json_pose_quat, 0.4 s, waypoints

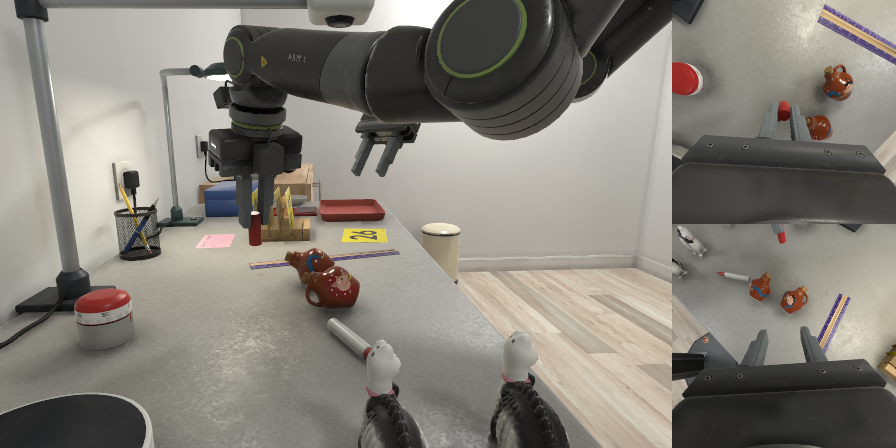R 596 48 188, -5 64 -77, 100 2 -5, 45. L 591 314 142, 27 -10 -96, -22 -98 4, 17. Camera 115 663 259, 66 -72 -22, -74 -67 -1
{"right": {"position": [0.596, 0.048, 0.188], "rotation": [0.259, -0.662, -0.667, -0.223], "gripper": 0.045}, "left": {"position": [0.591, 0.314, 0.142], "rotation": [0.036, 0.984, -0.104, 0.139], "gripper": 0.017}}

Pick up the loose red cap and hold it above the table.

{"right": {"position": [0.566, 0.052, 0.196], "rotation": [0.293, -0.496, -0.763, -0.292]}, "left": {"position": [0.541, 0.179, 0.163], "rotation": [0.161, 0.929, -0.169, 0.288], "gripper": 0.000}}
